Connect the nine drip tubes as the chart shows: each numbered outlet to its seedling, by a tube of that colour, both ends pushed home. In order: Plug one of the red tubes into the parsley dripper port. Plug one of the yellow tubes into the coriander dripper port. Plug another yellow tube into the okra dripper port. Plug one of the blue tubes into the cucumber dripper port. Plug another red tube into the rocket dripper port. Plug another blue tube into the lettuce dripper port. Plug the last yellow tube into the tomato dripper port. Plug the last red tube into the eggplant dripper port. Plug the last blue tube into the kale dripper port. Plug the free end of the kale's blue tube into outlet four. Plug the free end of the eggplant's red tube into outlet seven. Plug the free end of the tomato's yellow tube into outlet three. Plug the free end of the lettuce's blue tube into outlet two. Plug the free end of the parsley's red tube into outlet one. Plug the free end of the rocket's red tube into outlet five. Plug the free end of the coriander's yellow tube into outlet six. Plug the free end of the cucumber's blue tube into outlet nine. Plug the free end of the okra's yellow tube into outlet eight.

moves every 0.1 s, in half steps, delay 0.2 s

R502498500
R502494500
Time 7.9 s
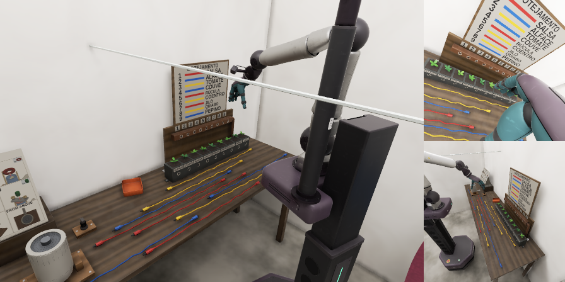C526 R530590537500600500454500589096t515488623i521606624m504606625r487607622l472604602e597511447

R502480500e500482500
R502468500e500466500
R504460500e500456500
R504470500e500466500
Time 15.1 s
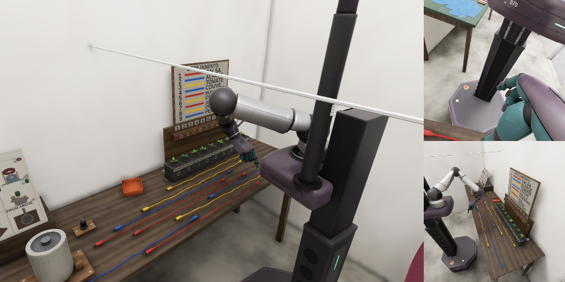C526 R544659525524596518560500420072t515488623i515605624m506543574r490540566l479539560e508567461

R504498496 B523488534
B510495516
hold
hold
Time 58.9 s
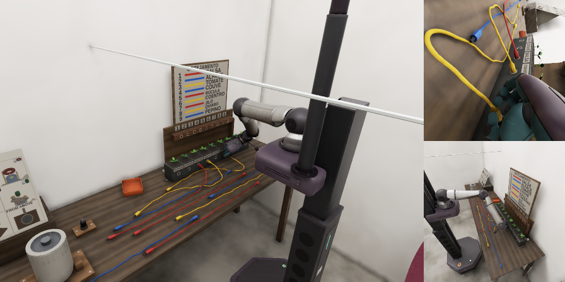C526 R528704614459582540430500429004t518534606i518559608m507545563r490544556l478542550e540602555

Rt501516492i504484490
Rt501518490i504482488
Rt501520488i504480486
R496498502t502522486i505478484
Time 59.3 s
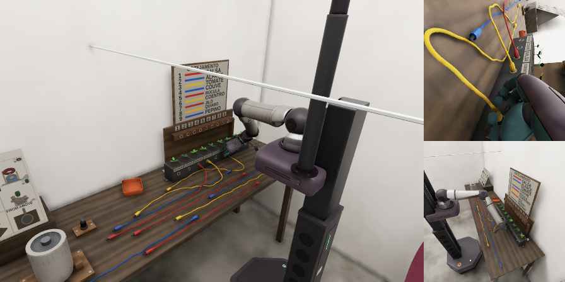C526 R528704614459582540430500429004t518534606i518559608m507545563r490544556l478542551e540602555

R493496507
R489496511t501522486
R487496513
R489496513
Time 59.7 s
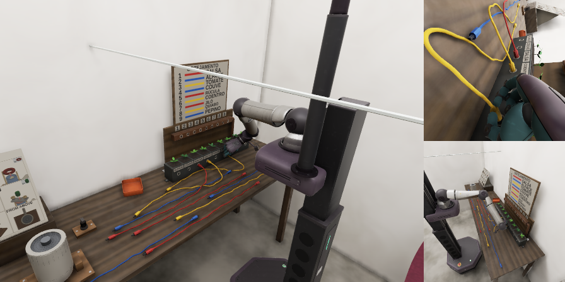C526 R528703615459582540430500429004t519534606i519558608m507545563r490544556l478542551e540602555

R487496513
R487496515
R487496515
R489496511
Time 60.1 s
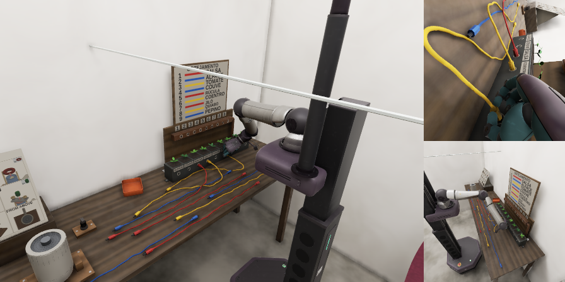C526 R527703616459582540430500429004t519534606i519559608m507545563r490544556l478542551e541603555

R489496513
R487496513
hold
hold
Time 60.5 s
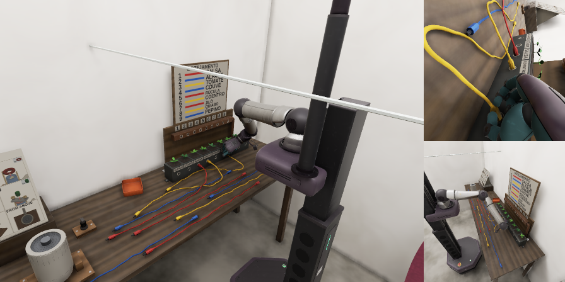C526 R526704616459582540430500429004t519534606i519559608m507545563r490544556l478542551e541603556

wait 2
R493496507
R498498502
R502498498
R504498496t501517491i503483490
Rt500506497i501494497
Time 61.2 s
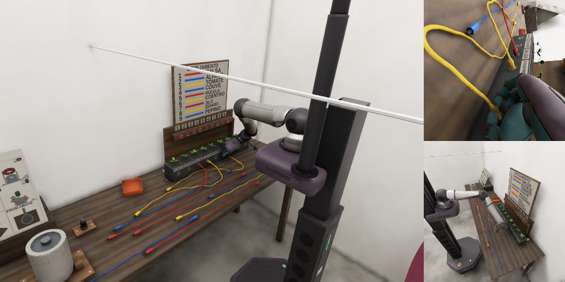C526 R526703616459582540430500429004t519534606i519559608m507545563r490544556l478542551e540602556

R502498498t500499500i500501500
Rt500496501i500503500
Rt501496500i500503500
Ri500502500
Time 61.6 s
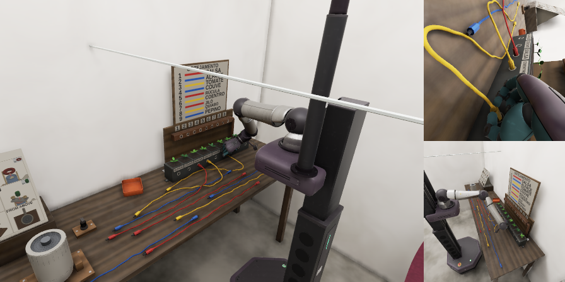C526 R527703616459582541430500429005t519533606i519559608m507545563r490544556l478542551e540602556

Rt500500499i500502499m500499502r500499502l500499501
Rt499501500m500498506r500499503l501498503
R502494498t498499500i499503500m500498507r500498506l501498506
R504484496500502500500m500499507r500499503l501499503
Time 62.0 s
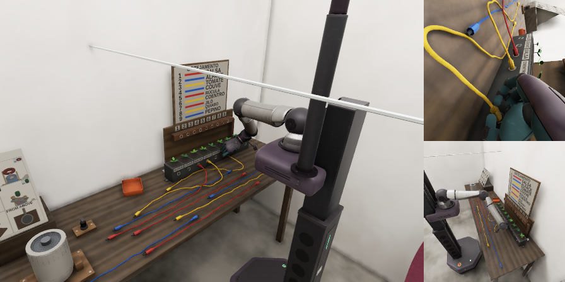C526 R527703616459582541430500429009t520530606i519562608m507545564r490543557l478542552e540602555

R505474493500506498500m500500506r500497504
R507472491498518498500r500498504l500500502
R509476489496532496500l500500502
R511480487493548495500e461458473
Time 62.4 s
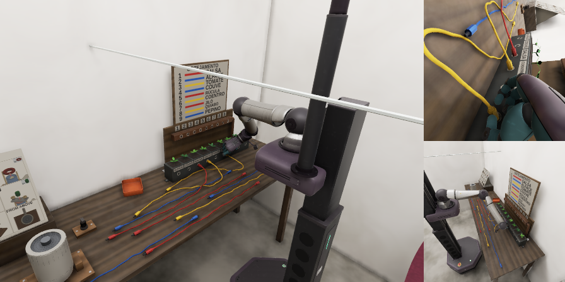C526 R527701615460582541428500430010t518529606i518565608m507543572r490540562l478540555e538599555

R515482485491560493500m500500501r500501502l500500502
R514482483487566493500
R516484482487570495500l501500501
R516484482488570497500
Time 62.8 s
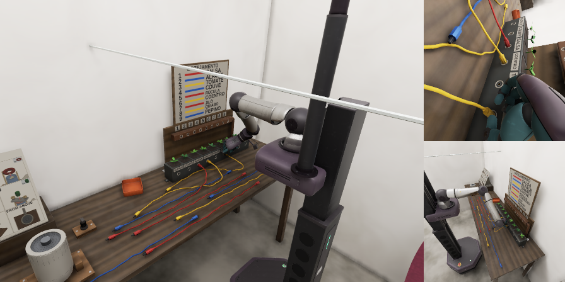C526 R530698614476585547411500454011t518529606i518565608m507543574r490540565l478540558e532590550

R514486483488570497500l501499501
R512486481486570499500
R510488481486570499500
R508490479486570501500e475458464
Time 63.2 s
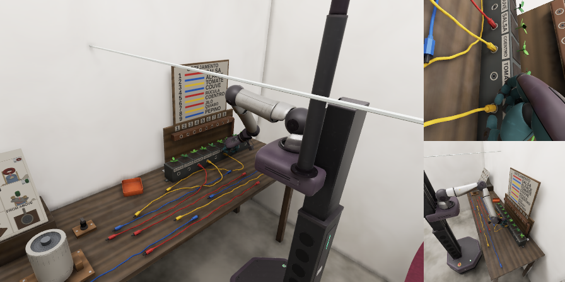C526 R533695611497589546400500494011t518529606i518565608m507543574r490541566l479539559e527581545

R506492479486570503500
R504494478488572505500
R502496476488572505500
R500498474489570507500
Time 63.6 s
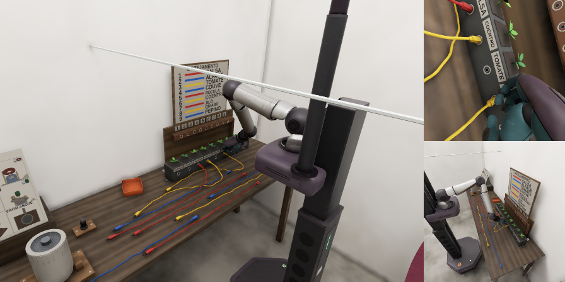C526 R535694607513592536407500536011t518529606i518565608m507543574r490541566l479539560e524574539

R498498474489570509500
R498500474491570509500
R496500474491570509500
R495502472493570511500
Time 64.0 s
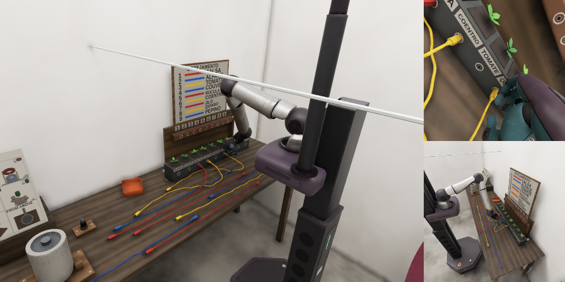C526 R535694603521595521430499571011t518529606i518565608m507543574r490541566l479539560e521569534

R495502472493570513500
R495502472495570513500
R496500474497570512500
R493500472499570512500
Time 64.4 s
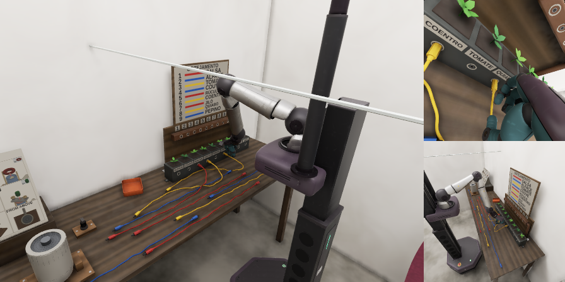C526 R534694598521598508465500594011t518529606i518565608m507543574r490541566l479539560e515569526

R494500474499570512500
R493500472501570514500
R495500472501572514500
R495500472503570514500
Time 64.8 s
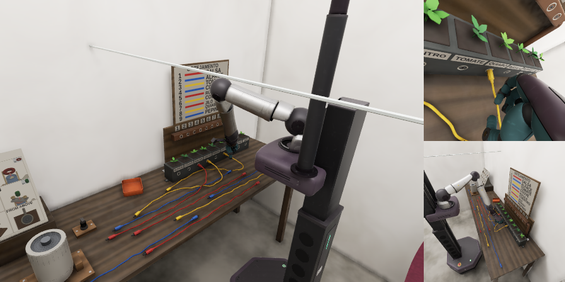C526 R532695593514599499507500600011t518529606i518565608m507543574r490541566l479539560e508573514

R494500474505570512500e471550430
R494500474507570511500
R494500474507570511500
R496504474509570511500
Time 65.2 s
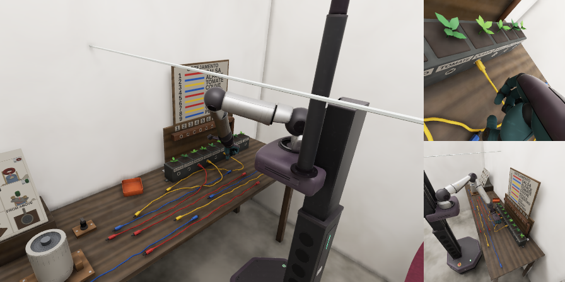C526 R531695588505600497548500588011t518529606i518565608m507543574r490541566l479539560e503581502

R496506474509570509500
R494506476511570507500
R494506476511572507500
R496508478513572507500
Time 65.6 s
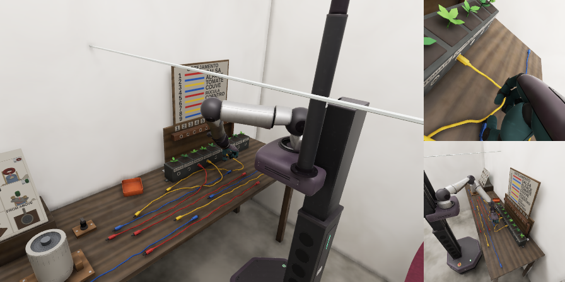C526 R529696584499600502580500560011t518529606i518565608m507543574r490541566l479539560e501589495

R496510476513570505500
R496510476512570503500
R494510478512570503500
R496512480514570501500
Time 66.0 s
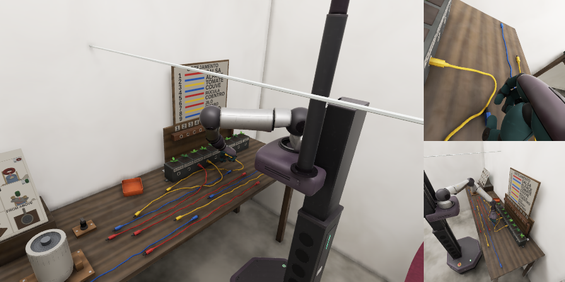C526 R528697580498599511598500522011t518529606i518565608m507543574r490541566l479539560e501596493

R494514480514570501500
R496514480514570499500
R494514480512570497500e510530539
R496514480512568495500e511530537
